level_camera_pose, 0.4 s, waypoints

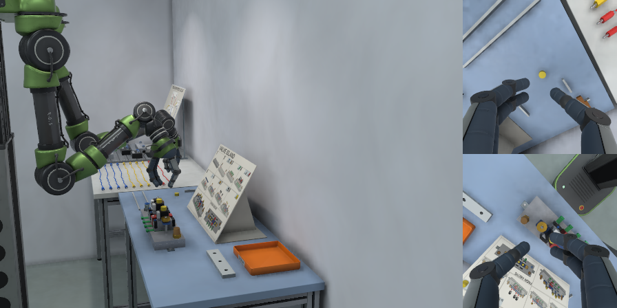R -225 438 1612, 0 100 1, -91 0 41, 28, tips 0 -23 146, 12 22 146, -12 22 147. L -261 523 2171, -1 100 -1, 40 1 92, 30, tips 0 24 145, 12 -23 147, -12 -23 147. Base. Camera 1453, 0 21 98, 100 0 0
R444609653500600501409500541028t500500500i500500500m500500500 L435631793499600499540501592030t500500500i500500500m500500500 B500500500

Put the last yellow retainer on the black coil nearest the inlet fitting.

R449603620500600500408500539029 L439647794500600500539500592029i500499500
